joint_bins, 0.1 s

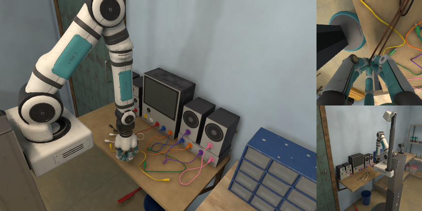R joints 17 33 145 -3 2 57, 329 -83 101, 0 0 -100, 32 -95 0, 3, tips 0 -10 144, 10 -4 143, 6 8 144, -5 7 143, -9 -4 143. Torso joints 894. Base. Camera -96 -623 853, 63 55 -55, 69 -72 7

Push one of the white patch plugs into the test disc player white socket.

130 128 128 128 128 126 0 128 128 128 128 128 128 128 128 128 128 128 128 128 128 128 128 128 128 128
